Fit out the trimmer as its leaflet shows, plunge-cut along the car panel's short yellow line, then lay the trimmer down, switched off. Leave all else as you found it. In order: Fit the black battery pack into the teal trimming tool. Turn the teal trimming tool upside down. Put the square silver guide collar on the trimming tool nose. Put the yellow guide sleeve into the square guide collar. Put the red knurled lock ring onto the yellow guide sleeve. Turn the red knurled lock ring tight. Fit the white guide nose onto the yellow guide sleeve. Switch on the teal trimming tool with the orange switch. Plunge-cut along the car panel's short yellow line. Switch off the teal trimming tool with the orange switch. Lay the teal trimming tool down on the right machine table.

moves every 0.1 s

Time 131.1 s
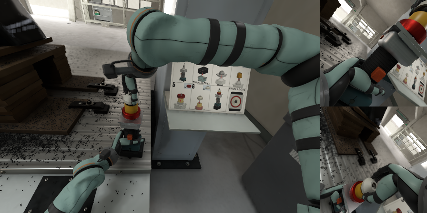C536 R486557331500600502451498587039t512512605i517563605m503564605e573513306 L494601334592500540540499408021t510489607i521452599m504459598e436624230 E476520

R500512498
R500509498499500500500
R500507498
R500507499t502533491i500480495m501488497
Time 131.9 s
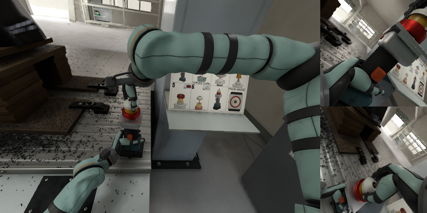C536 R486562331499600501451499587038t513513605i518563605m504564605e573516308 L494601335592500539539499408021t510489607i521452599m504459598e435623231 E476520

hold
R500505499
R500502499
R500498499
R500495499500500500500
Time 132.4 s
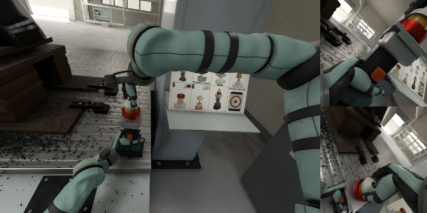C536 R486561331500600501452499587038t513512605i518563605m504564605e573515308 L494601334592500539539499408021t510489607i521452599m504459598e436623231 E476520

R500495498
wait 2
R500498498t501519497i499488498m500493499
R500499498t500499500i500499500m500499500
R500499498i500501500m500501500
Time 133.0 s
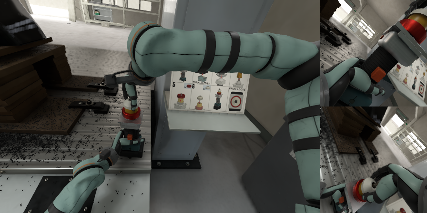C536 R486561331499600501452499588040t513511605i519564605m504564606e573515307 L494601334592500540540499408021t510489607i521452599m504459598e436624230 E476520

Rt500499500i500501500m500502500
Rt500499500i500502500m500503500
R500496499t500498500i500502500m500503500
R500490498t500493500i500509500m500508500
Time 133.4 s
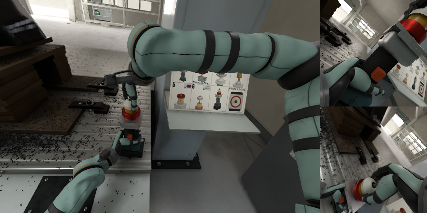C536 R486561331499600501452499587045t513509605i519566605m504567606e573515307 L494601334592500540540499408021t510489607i521452599m504459598e436624230 E476520

R501484498i499511500m500508500
R505477500501497500500i499507500 L500495498
R510474501501494499500t500499500 L499493498
R515477500503489498500e515497494 L496488497
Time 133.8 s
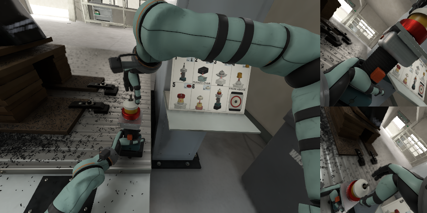C536 R489553331500600502448499585059t513503605i518575605m504575606e576513305 L494600334592500540540499408021t508489606i521453599m504459599e436624230 E476520

R517482497506483496500e518501495 L492483496501498501500
R516490492510479493500 L484479493500496501500
R512499489513476491500 L476476490500495501500e489499495
R507504486515474490500 L468476488500494501500
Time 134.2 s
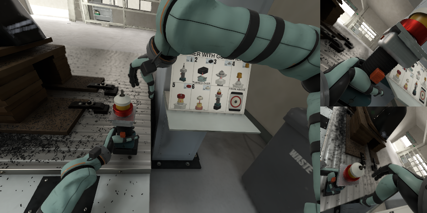C536 R495549330506598517424494564059t513504605i518575605m504575606e584515303 L487594332590499544544500410021t507489606i521453599m504458599e434624228 E476520

R504506484517474489500 L462479487499493501500
R504508483518474489500 L460480487499493501500
R504508483517474490500 L462480487500493501500
R503509484517474493500 L466482488500493501500
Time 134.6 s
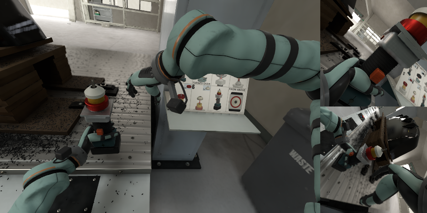C536 R498553325508588546404495527059t513504605i518575605m504575606e590519303 L470586327584499554554499416021t507489606i521453599m504458599e429625222 E476520

R501511485518474497500 L471484490500494501500
R499513486517473501500 L479487493499496501500
R497514488516472504500 L488490495499498501500
R497515489516472507500 L495494497500499501500
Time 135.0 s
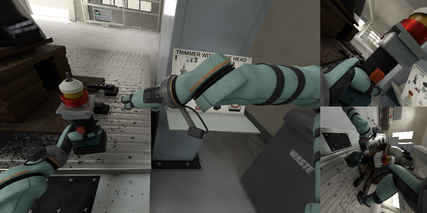C536 R496558320484573567401493485059t513504605i518575605m504575606e599527302 L460582324581499559559499419021t507489606i521453599m504458599e425625219 E476520

R496515489516472508500
R495516490516472509500 L500496498
R495516491515473509500
R496512493511479506500
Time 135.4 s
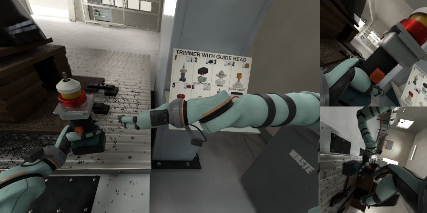C536 R493565316447551568418490444059t513504605i518575605m504575606e607535299 L459582324581499559559499419021t507489606i521453599m504458599e425625219 E476520

R497507496507486504500
R497506496505489503500
R498505495505489503500e494489500
R497504495506489504500e489474499
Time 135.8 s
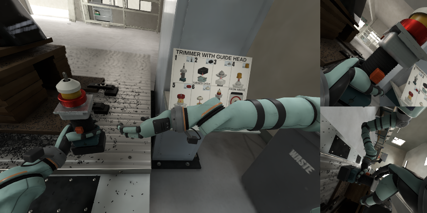C536 R491568314432542560432492428059t513504605i518575605m504575606e608534298 L459582324581498559559499419021t507489606i521453599m504458599e425625219 E476520

R496505496508489504500e484471501
R496509494510485504500 L500496498499500502500
R497510495509483504500
R499508495507487503500
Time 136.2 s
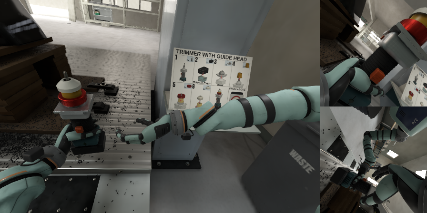C536 R489571313417529548449498414059t513504605i518575605m504575606e602525299 L460582324580499559559499420021t507489606i521453599m504458599e425625219 E476520

R499504496504492502500 L501496499499500501500
L501495498
hold
hold
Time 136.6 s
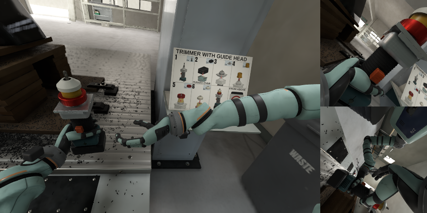C536 R489572312414526543455500410059t513504605i518575605m504575606e600525300 L460582323580499559559499420021t507489606i521453599m504458599e425625219 E476520

hold
hold
hold
R501498498 L500497498
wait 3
Rt502502500i500502500
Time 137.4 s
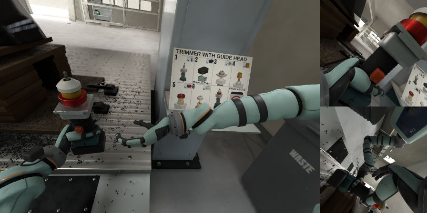C536 R489572312414526543455500411059t513504605i518575605m504575606e601525300 L460582323580499559559499420021t507489606i521453599m504458599e425625219 E476520

Rt524515499i501509499m500508500
Rt543536490i502528490m500521500
Rt545556475i503534485m500540491
Rt520565462i503530483m500544482
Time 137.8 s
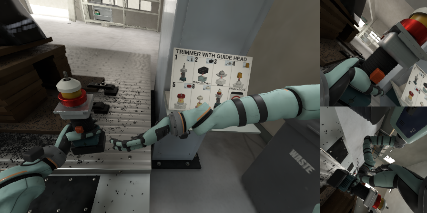C536 R489572312414526543455500411049t561542592i520604596m503604603e601525300 L460582323580499559559499420021t507489606i521453599m504458599e425625219 E476520

Rt494554465i503518487m500532481
Rt485532478i502509492
Rt488514490i500504497m500501499
Rt495499501i495486512m500483512
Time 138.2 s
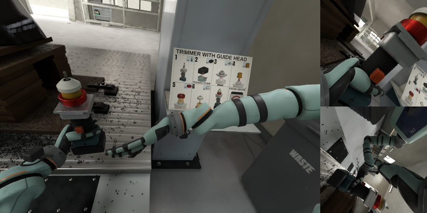C536 R489572312414526543455500411024t550585564i522617586m503625589e601525300 L460582323580499559559499420021t507489606i521453599m504458599e425625219 E476520

Rt495486509i492458522m500444516
Rt488472511i493434519m501418490
Rt478463504i497440509m502430467
Rt475466496i500465499m502462462
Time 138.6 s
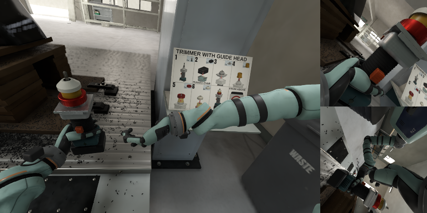C536 R489572312414526543455500411000t538562574i514557608m504547588e601525300 L460582323580499559559499420021t507489606i521453599m504458599e425625219 E476520

Rt482477495i500488498
Rt489487496i500494499
Rt496496498i500495499m500499495
Rt497497498m500500496 E507503
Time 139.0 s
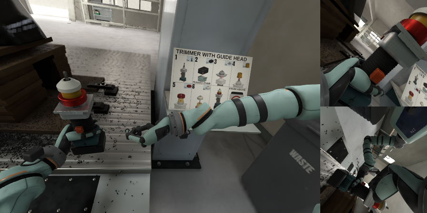C536 R489572312414526543455500411000t519539568i514542605m505536565e601525300 L460582324581499559559499419021t507489606i521453599m504458599e425625219 E476520

E529512
E562525
L500496499499500502500 E592537
E608544
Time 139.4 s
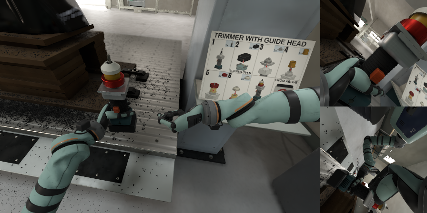C543 R506570314424526560438500422000t518537567i515540604m505536563e613523279 L480580331591500542542499409021t507489606i521453599m504458599e425623236 E488525

L500496498 E604542
E580532
hold
hold
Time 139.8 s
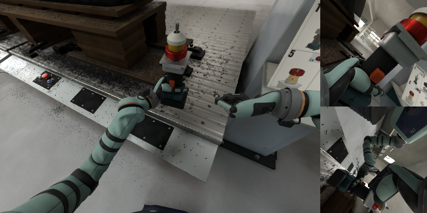C552 R537568307452526583413500450000t518537567i515540604m505536563e624520236 L519577333600500505505499400021t507489606i521453599m504458599e433620265 E511534

hold
hold
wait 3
R499497498 L499495498
R499494498e500498502 L499492498e499493502
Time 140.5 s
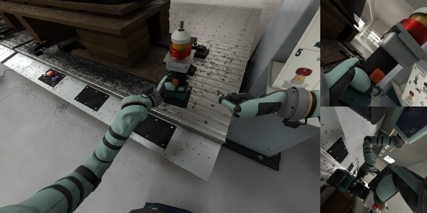C552 R538567307453526584413500451000t518537567i515540604m505536563e624520234 L520577333600500504504499400021t507489606i521453599m504458599e433620266 E511534

R499490497501500500500e501497500 L499487498e500488500
R500486497e500494500 L499483497e501484499
R500483497e499490500 L499481497e500480498
R499479497e498486500 L499478498e499475498
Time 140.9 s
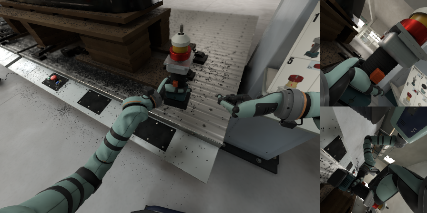C550 R539568310453525584413500451000t518537567i515540604m505536563e625524236 L521578336600500504504499400021t507489606i521453599m504458599e434621268 E511534

R499476498501500499500e498483499 L499475498e499472498
R499474498e497481499 L499472498e500471499
R499473497e497480499 L499471498501500502500e501470500
R499475498e497481499 L499473498e500471499
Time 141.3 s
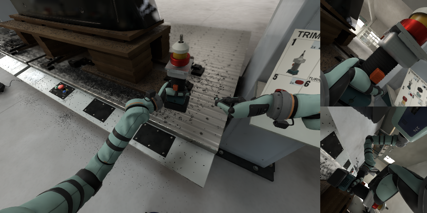C547 R540570316453525585413501451000t518537567i515540604m505536563e625526240 L522580343600500504504500400021t507489606i521453599m504458599e436620273 E511534

R499477498e497481500 L499474499500500501500e499472499
R499478499e496481500 L500475499e499472499
R499478499e496481500 L500476498e499472499
R499479498e497482500 L499478498e498473499
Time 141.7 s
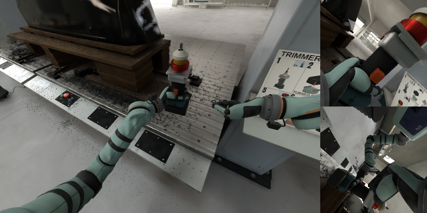C544 R542572324453525585413501451000t518537567i515540604m505536563e626531246 L524582350600499503503500400021t507489606i521453599m504458599e437621279 E511534

R499479497e497483500 L499477498e498473499
R499478498e497482500 L499475499e499472500
R499478498e497482500 L499476499e499472500
R499478498e497482500 L499476498e499473500
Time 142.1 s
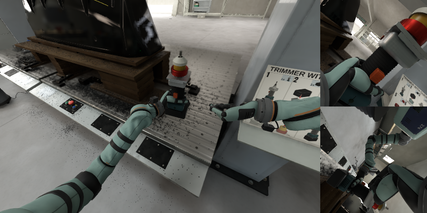C542 R543574330453525585413501451000t518537567i515540604m505536563e626534251 L525584356600499503503500400021t507489606i521453599m504458599e438621283 E511534

R499479498e497482500 L499476498e499474500
R499479499500500500500e497482500 L499477499e499474500
R499478499e497482500 L499477499e499474500
R499478498e497482500 L499477498e499474500
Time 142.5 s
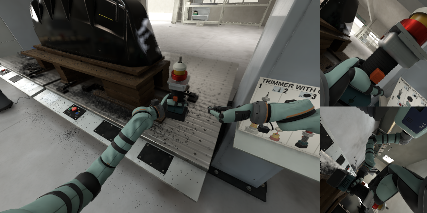C540 R544576335453525585413501451000t518537567i515540604m505536563e626536255 L526586361600499503503500400021t507489606i521453599m504458599e439620287 E511534

R499479498e498483500 L499477498e499474500
R499478498e498483500 L499476498e500474501
R500479498e498483500 L499476498e500474501
R499478498e498483500 L499476499e500474501
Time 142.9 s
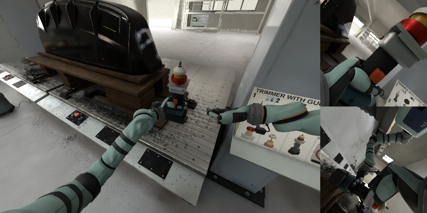C538 R545577339453525585413501451000t518537567i515540604m505536563e626538258 L527587365600499503503500400021t507489606i521453599m504458599e439620290 E511534

R499477498e498482500 L499476499e500474501
R499479498e498483501 L499477498e499475501
R499480498e498484501 L499477498499500502500e500475501
R499479498e498484501 L499477499e500475501
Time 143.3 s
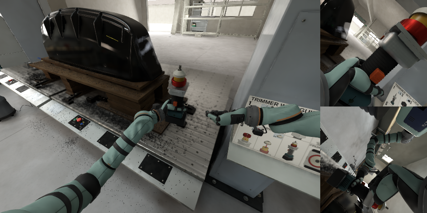C537 R545578342453525585413501451000t518537567i515540604m505536563e626539261 L528588368600499503503500400021t507489606i521453599m504458599e440618292 E511534

R499478498e498483501 L499475498e500475501
R499479498499500500500e498483501 L499476498e500476501
R499479498e499484501 L499477498e500476501
R499479498e499484501 L499477498e500476501
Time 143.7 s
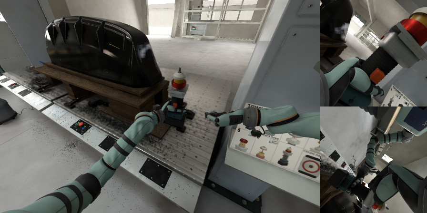C536 R546579345453526584413500451000t518537567i515540604m505536563e626542263 L528589371600500503503499400021t507489606i521453599m504458599e440619294 E511534

R499478498e499484501 L499477498e500476501
R499479498e499485501 L499477499e500476501
R499480498e500486501 L499478499e500476501
R499482498e500487502 L499480498e499477501
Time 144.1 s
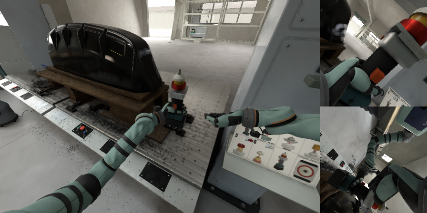C535 R546580346453526584413500451000t518537567i515540604m505536563e626544264 L528590372600500503503499400021t507489606i521453599m504458599e441619295 E511534

R499485498e500490502 L499483498e499480500
R499489498 L499487498e500487500
R499493498 L499491498e500493501
Re500504501 L499494498e500498502
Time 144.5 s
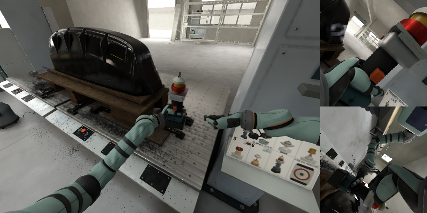C535 R546582347453526584413500451000t518537567i515540604m505536563e627546264 L528592373600500503503499400021t507489606i521453599m504458599e441619295 E511534

Le500499502
hold
hold
hold
hold
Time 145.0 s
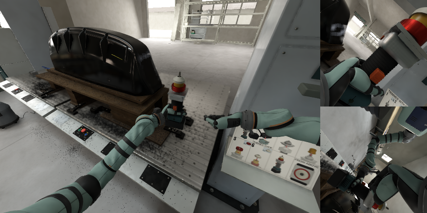C535 R546582347453526584413500451000t518537567i515540604m505536563e627547264 L528592373600500503503499400021t507489606i521453599m504458599e441619295 E511534

B500503499
B500508497
B501512495
B501517493
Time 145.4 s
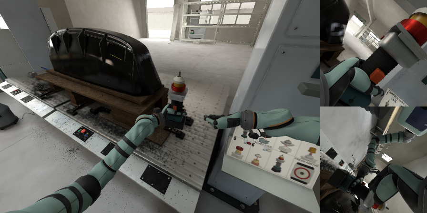C535 R546582347453526584413500451000t518537567i515540604m505536563e625547264 L528592373600500503503499400021t507489606i521453599m504458599e439619296 E511534

B501522491
B502527489
B502531487
B502535485
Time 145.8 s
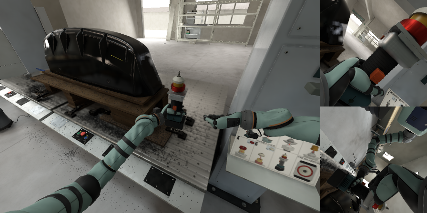C535 R546582347453526584413500451000t518537567i515540604m505536563e626547264 L528592373600500503503499400021t507489606i521453599m504458599e440619295 E511534

B503540483
B504544482
B504548480
B503551479
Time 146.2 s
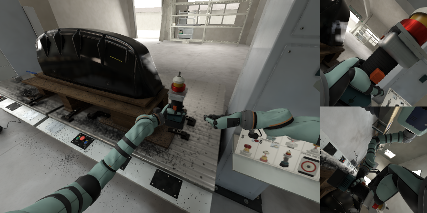C535 R546582347453526584413500451000t518537567i515540604m505536563e626547265 L528592373600500504503499400021t507489606i521453599m504458599e440619295 E511534

B504555477
R497497497 B505558476
B505561475
B505563474
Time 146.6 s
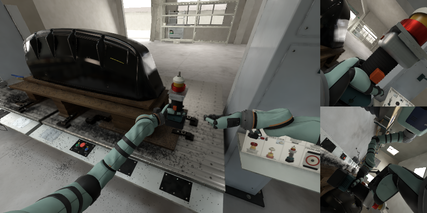C535 R546582347453526584413500451000t518537567i515540604m505536563e623547264 L528592373600500503503499400021t507489606i521453599m504458599e438619297 E511534

B505565472
B505568471
B505569471
B506571471
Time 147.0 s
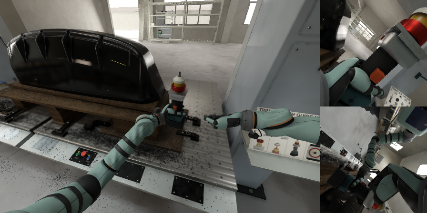C535 R546582347453526584413500451000t518537567i515540604m505536563e623547264 L528592373600500503503499400021t507489606i521453599m504458599e437619297 E511534

B506572470
B506573469
B506573469
B506574469
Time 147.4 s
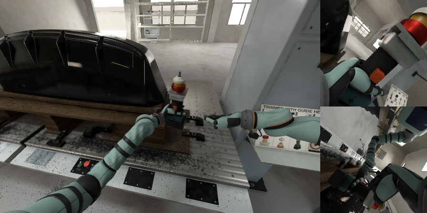C535 R546582347453526584413500451000t518537567i515540604m505536563e627547264 L528592373600500503503499400021t507489606i521453599m504458599e441619296 E511534

B506573470
B506573470
B506572470
B506571470
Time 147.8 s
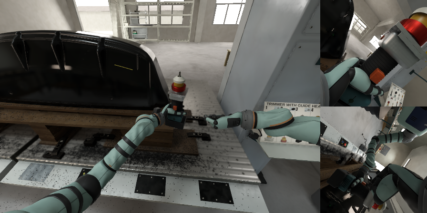C535 R546582347453526584413500451000t518537567i515540604m505536563e627547264 L528592373600500503503499400021t507489606i521453599m504458599e441619296 E511534

B506569471
B505568472
B505565473
B505563474
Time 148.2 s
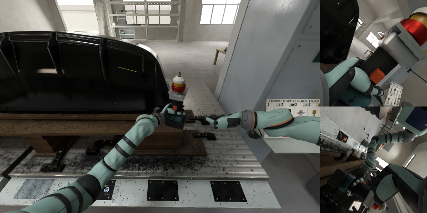C535 R546582347453526584413500451000t518537567i515540604m505536563e624547264 L529592373600500503503499400021t507489606i521453599m504458599e439619297 E511534

B505560475
B504557476
B504554477
B504551478
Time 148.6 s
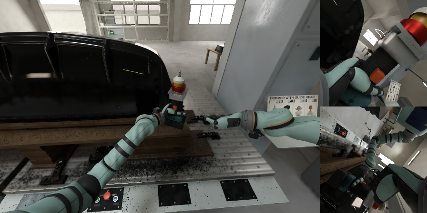C535 R547582347453526584413500451000t518537567i515540604m505536563e628547264 L529592373600500503503499400021t507489606i521453599m504458599e442619295 E511534

B504547480
B503543482
B502539484
B502535486
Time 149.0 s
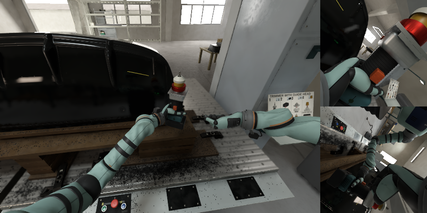C535 R547582347453526584413500451000t518537567i515540604m505536563e628547264 L529592373600500503503499400021t507489606i521453599m504458599e442619295 E511534

B502531487
B502526489
B501521491
B501517493
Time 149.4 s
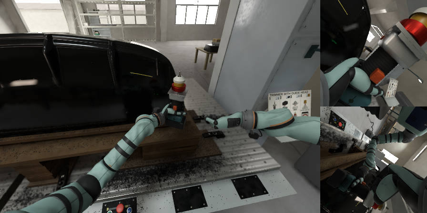C535 R547582347453526584413500451000t518537567i515540604m505536563e628547264 L529592373600500503503499400021t507489606i521453599m504458599e442619295 E511534

B501512495
B501507497
hold
hold
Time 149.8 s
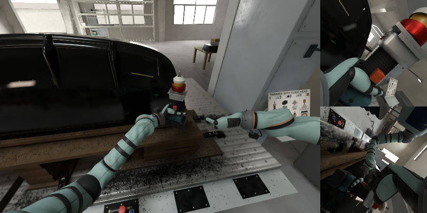C535 R547582347453526584413500451000t518537567i515540604m505536563e628547264 L529592373600500503503499400021t507489606i521453599m504458599e442619295 E511534

R493500500503500501500
R481502504506500503500
R467505510510500504500
R456507514513501505500
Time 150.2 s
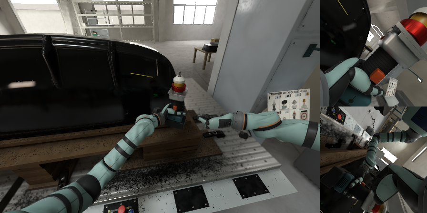C535 R538583350452517586413501451000t518537567i515540604m505536563e624555270 L528592373600500503503499400021t507489606i521453599m504458599e440619295 E511534

R452507516514501506500
R456506516513501506500
R467504514509501504500
R479501512505501502500
